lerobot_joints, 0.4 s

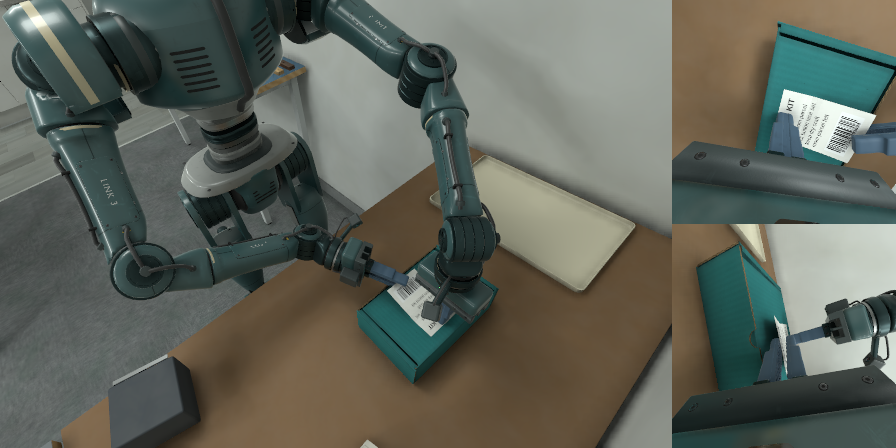R joints 41 17 -101 86 -51 -57 26, 472 55 877, 89 42 -19, 21 0 98, 8. L joints 71 7 -96 46 85 -68 -50, 570 58 868, 1 -7 -100, -100 1 -1, 0. Torso joints 502. Base. Camera 703 -227 1459, -56 37 -74, 64 76 -11
{"right_j1.pos": 41.2, "right_j2.pos": 16.9, "right_j3.pos": -100.6, "right_j4.pos": 85.6, "right_j5.pos": -50.6, "right_j6.pos": -56.8, "right_j7.pos": 25.8, "right_grip.pos": 8, "left_j1.pos": 71.3, "left_j2.pos": 6.6, "left_j3.pos": -96.5, "left_j4.pos": 45.5, "left_j5.pos": 85.4, "left_j6.pos": -68.0, "left_j7.pos": -50.4, "left_grip.pos": 0, "t1.pos": 501.7, "forward.pos": 0.0, "left.pos": 0.0, "turn_left.pos": 0.0}

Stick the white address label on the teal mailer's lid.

{"right_j1.pos": 40.3, "right_j2.pos": 18.9, "right_j3.pos": -101.1, "right_j4.pos": 89.2, "right_j5.pos": -51.5, "right_j6.pos": -57.9, "right_j7.pos": 24.9, "right_grip.pos": 8, "left_j1.pos": 71.0, "left_j2.pos": 6.4, "left_j3.pos": -96.5, "left_j4.pos": 44.9, "left_j5.pos": 85.4, "left_j6.pos": -67.6, "left_j7.pos": -50.9, "left_grip.pos": 0, "t1.pos": 501.3, "forward.pos": -0.1, "left.pos": 0.0, "turn_left.pos": 0.0}
